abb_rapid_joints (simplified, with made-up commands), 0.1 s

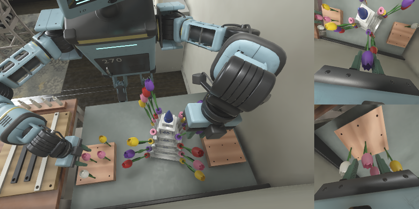R joints 109 46 -95 98 -87 70 150, 524 -200 174, 3 24 -97, -98 17 1, 52. L joints 131 33 -81 68 105 -106 39, 579 227 453, 1 -16 -99, 2 99 -16, 27. Torso joints 432. Base. Camera 719 117 853, -53 3 -85, 12 99 -3
T_ROB_R: MoveAbsJ [109.1,46.0,-95.4,97.7,-87.1,69.8,150.5], v10, fine, tool0;
T_ROB_R: g_MoveTo 51.7;
T_ROB_L: MoveAbsJ [131.0,33.3,-80.8,68.3,104.5,-106.3,38.9], v10, fine, tool0;
T_ROB_L: g_MoveTo 26.7;
Set_torso [432.0];
Set_base [0.0,0.0,0.0];

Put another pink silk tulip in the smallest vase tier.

T_ROB_R: MoveAbsJ [107.7,45.7,-95.9,97.2,-88.3,68.5,150.3], v100, fine, tool0;
T_ROB_L: MoveAbsJ [129.3,33.5,-81.1,69.6,104.4,-105.9,39.2], v100, fine, tool0;
T_ROB_L: g_MoveTo 25.6;
